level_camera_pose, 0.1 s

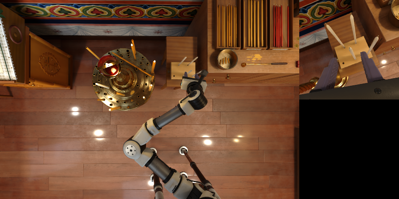R 230 899 131, 9 82 57, 99 0 -16, 45. Base. Camera 1173, 2 100 1, 100 -2 0
R558725283509582557599500484045 B500500500

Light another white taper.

R558726284510582557598500483045
